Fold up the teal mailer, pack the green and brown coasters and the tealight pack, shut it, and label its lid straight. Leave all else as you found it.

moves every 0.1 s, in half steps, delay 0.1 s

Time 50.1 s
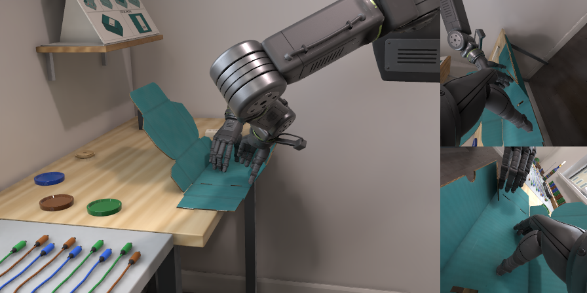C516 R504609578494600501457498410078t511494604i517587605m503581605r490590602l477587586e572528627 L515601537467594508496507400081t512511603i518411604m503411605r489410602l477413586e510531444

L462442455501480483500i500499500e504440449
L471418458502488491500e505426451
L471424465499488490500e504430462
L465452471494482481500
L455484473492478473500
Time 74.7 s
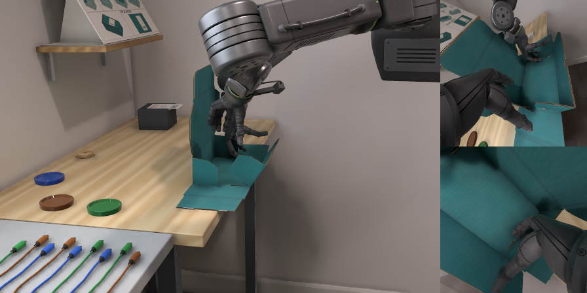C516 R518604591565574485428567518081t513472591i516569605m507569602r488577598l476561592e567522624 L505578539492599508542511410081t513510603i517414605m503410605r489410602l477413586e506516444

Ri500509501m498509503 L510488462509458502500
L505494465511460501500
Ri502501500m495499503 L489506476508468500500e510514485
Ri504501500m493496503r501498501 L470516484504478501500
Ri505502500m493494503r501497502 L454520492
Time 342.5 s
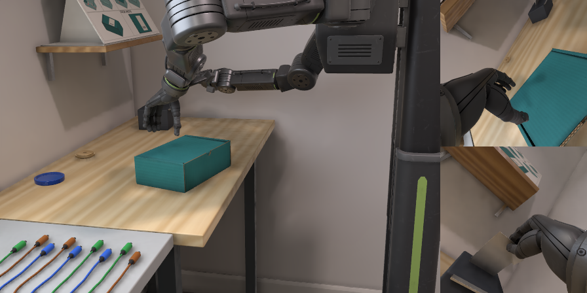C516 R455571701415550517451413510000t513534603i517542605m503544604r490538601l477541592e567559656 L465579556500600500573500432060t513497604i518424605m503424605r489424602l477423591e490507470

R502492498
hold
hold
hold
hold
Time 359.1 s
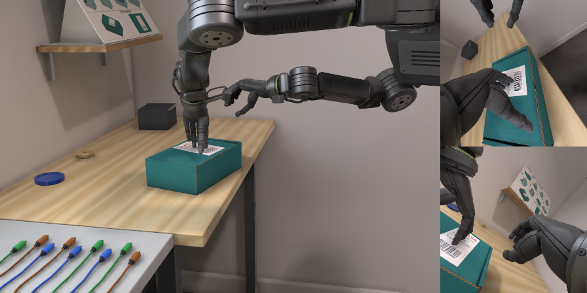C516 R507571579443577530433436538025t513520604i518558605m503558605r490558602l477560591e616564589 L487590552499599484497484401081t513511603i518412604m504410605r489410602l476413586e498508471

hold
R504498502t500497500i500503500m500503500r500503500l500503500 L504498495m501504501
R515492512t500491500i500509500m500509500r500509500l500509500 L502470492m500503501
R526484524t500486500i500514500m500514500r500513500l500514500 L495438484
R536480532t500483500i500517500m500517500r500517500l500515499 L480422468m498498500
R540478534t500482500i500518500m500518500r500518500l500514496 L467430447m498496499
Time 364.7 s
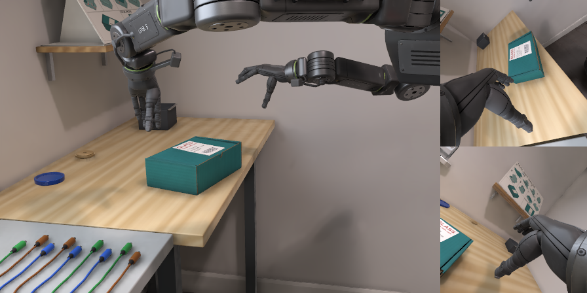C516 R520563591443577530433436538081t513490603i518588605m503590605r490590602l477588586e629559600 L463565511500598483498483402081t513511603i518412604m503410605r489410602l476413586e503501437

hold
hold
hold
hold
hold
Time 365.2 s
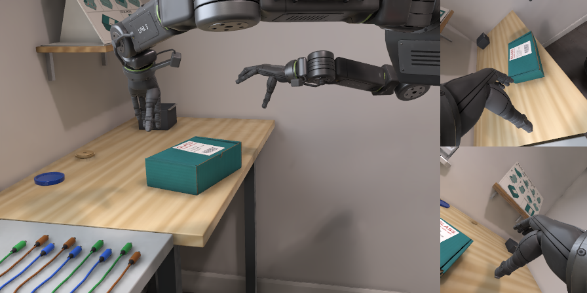C516 R520563591443577530433436538081t513490603i518588605m503590605r490590602l477588586e629559600 L463565511500598483498483402081t513511603i518412604m503410605r489410602l476413586e503501437

hold
hold
hold
hold
hold
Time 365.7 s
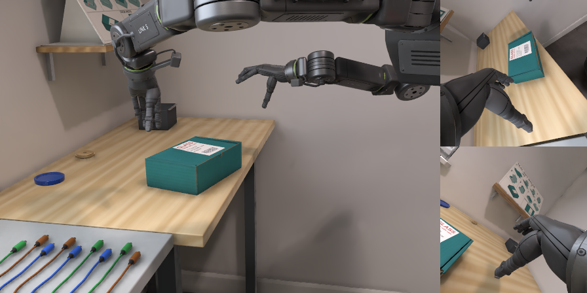C516 R520563591443577530433436538081t513490603i518588605m503590605r490590602l477588586e629559600 L463565511500598483498483402081t513511603i518412604m503410605r489410602l476413586e503501437

done
